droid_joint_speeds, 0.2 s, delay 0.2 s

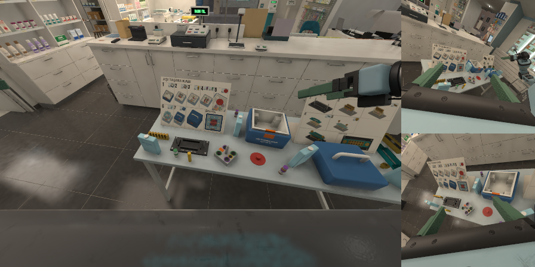R joints 52 70 -9 130 -96 82 37, 415 -317 428, 67 34 -66, 27 -94 -21, 110. L joints 4 60 51 111 -55 76 -19, 350 436 482, 63 -76 -16, -72 -64 24, 110. Torso joints 515. Base. Head 0 47. Camera 95 0 620, 68 0 -73, 0 -100 0

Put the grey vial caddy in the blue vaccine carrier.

[0.68, -0.12, -0.77, -0.07, -0.01, 0.31, 0.31, 0.00, 0.00, 0.00, -0.01, 0.00, 0.00, 0.00, 0.00, 0.00, 0.001, 0.000, 0.000, 0.00, 0.00, 0.00]
